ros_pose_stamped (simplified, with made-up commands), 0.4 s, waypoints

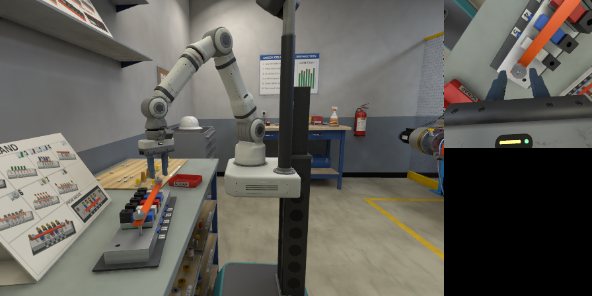R 383 344 122, 0 0 -100, 63 77 0, 38. Base. Camera 89 1102 347, 9 -98 -18, -100 -9 -2
pose: {position: {x: 0.3828, y: 0.3436, z: 0.1215}, orientation: {x: -0.336, y: -0.942, z: -0.002, w: 0.001}}
gripper: {position: 0.0381}
base: {forward: 0.0000, left: 0.0000, turn_left: 0.000}

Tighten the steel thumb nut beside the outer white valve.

pose: {position: {x: 0.3856, y: 0.3448, z: 0.1002}, orientation: {x: -0.336, y: -0.942, z: -0.002, w: 0.001}}
gripper: {position: 0.0148}
base: {forward: -0.0001, left: 0.0000, turn_left: 0.000}
